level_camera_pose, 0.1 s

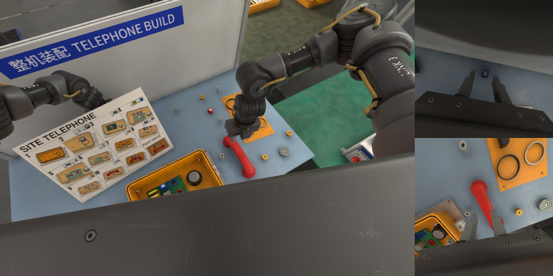R 119 627 313, -1 100 0, 97 1 26, 30. L -448 704 460, -13 96 24, 88 0 47, 39. Base. Camera 1558, 0 90 45, 100 0 0
R530657328499600500597501526030 L388676365487596524588500547039 B500500500

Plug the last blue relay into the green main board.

hold
